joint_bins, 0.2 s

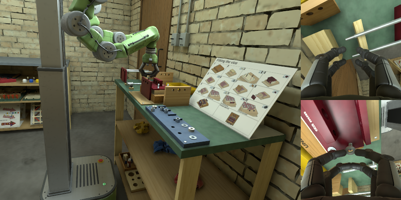R joints -18 -29 68 77 132 144 -20, 419 -51 959, 5 16 -99, -96 27 0, 17, tips 18 -17 131, 18 16 131, -18 6 130, -18 -6 130. L joints 14 8 65 38 57 -144 23, 559 316 997, 0 0 -100, -94 34 0, 24, tips 18 20 147, 18 -20 147, -18 -20 147, -18 20 146. Torso joints 772. Base. Camera 30 -1132 1153, 34 89 -29, 94 -34 8

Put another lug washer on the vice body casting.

129 128 125 132 133 125 130 5 128 128 128 128 128 128 128 128 128 128 128 128 128 128 128 128 128 128 128 48 128 128 128 128 128 128 128 128 128 128 128 128 128 128 128 128
